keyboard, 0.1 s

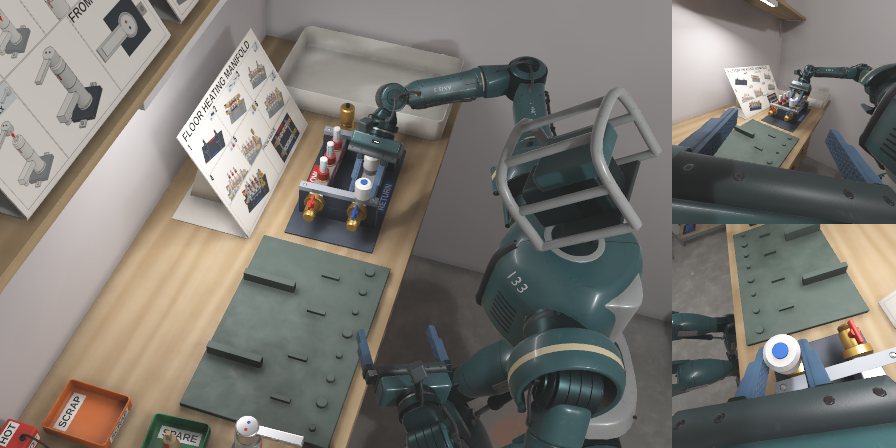R 114 1294 1287, -26 71 -65, -93 0 37, 37. L 148 1129 786, -19 7 98, 98 12 18, 110. Base. Camera 2241, 3 74 67, 100 -4 0

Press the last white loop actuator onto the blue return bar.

R> d2 r1 w18 q1 x36
